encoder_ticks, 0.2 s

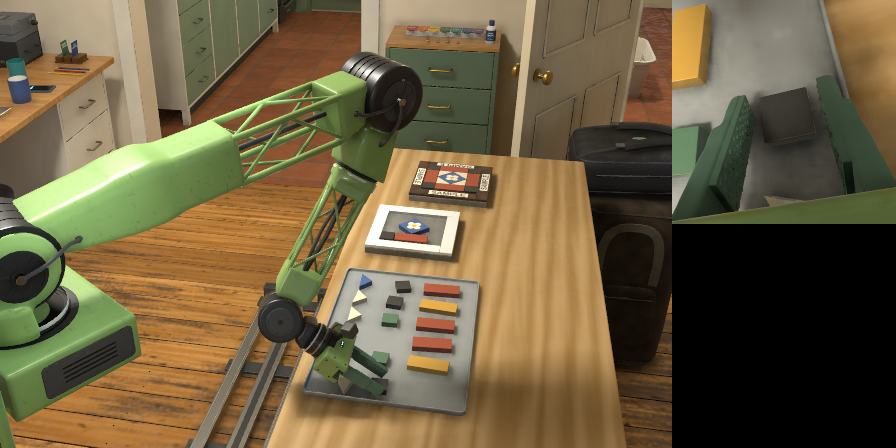R joints 10 78 138 -144 83 25, 618 -248 842, 46 -68 -56, -83 -56 0, 45. Torso joints 899. Base. Camera -309 -1047 1886, 62 61 -49, 70 -71 -1
2167,2933,3616,415,2991,2330,45,899,0,0,2048

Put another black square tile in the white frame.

2167,2933,3616,415,2991,2330,29,899,0,0,2048
